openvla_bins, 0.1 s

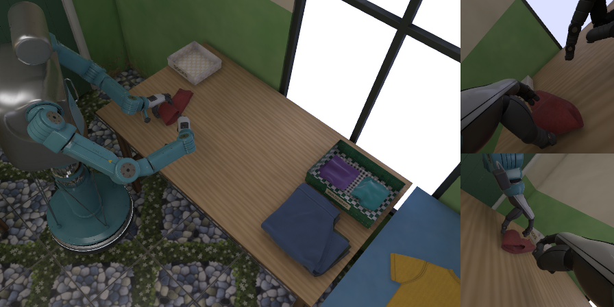R -211 -111 1867, -6 16 98, -7 -99 16, 0, tips 33 78 94, 29 110 122, 6 40 64. L -314 -210 1960, 19 36 92, -65 75 -16, 73, tips 15 -3 124, 21 -90 126, 4 -91 125. Base. Camera 1538, 3 -58 -82

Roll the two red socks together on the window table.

128 128 128 128 128 128 0 128 128 128 128 128 128 128 128 128 128 130 131 129 129 129 188 128 128 128 128 128 128 128 128 128 128 128 128
